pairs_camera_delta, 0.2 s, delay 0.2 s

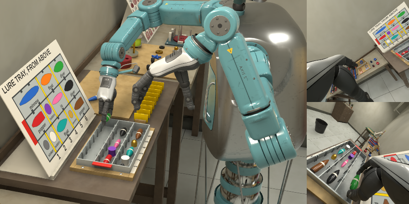R -157 51 1732, -6 90 43, -23 41 -88, 34, tips 15 12 124, 15 79 125, 6 44 64. L 24 4 1130, -5 89 45, 100 5 2, 96, tips 15 12 123, 21 -106 124, 4 -106 125. Base. Camera 900, 5 -89 -45

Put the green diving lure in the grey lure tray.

R: position x=+0 y=+12 z=-9 rotation rx=+0.1 ry=-0.4 rz=-0.2 grip=-15 thumb thumb_x=+0 thumb_y=+8 thumb_z=-1 index index_x=+1 index_y=-8 index_z=-1 middle middle_x=+0 middle_y=+0 middle_z=+0 | L: position x=+0 y=+0 z=+0 | base forward=+0 left=+0 turn_left=+0.0
